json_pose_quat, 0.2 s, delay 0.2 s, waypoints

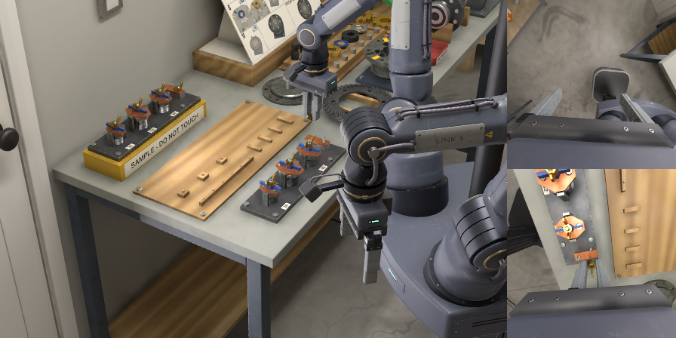R 206 -460 108, 1 0 -100, 64 -77 0, 16. L 342 285 309, 0 0 -100, 0 -100 0, 110. Base. Camera 718 1267 1210, -17 -80 -58, -98 21 -1
{"right": {"position": [0.206, -0.460, 0.108], "rotation": [0.001, 0.940, 0.340, 0.003], "gripper": 0.016}, "left": {"position": [0.342, 0.285, 0.309], "rotation": [0.000, -1.000, 0.000, 0.001], "gripper": 0.110}, "base": [0.000, 0.000, 0.000]}

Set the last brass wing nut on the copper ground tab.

{"right": {"position": [0.178, -0.438, 0.082], "rotation": [0.001, 0.894, 0.448, 0.000], "gripper": 0.000}, "left": {"position": [0.342, 0.284, 0.309]}, "base": [0.000, 0.000, 0.001]}
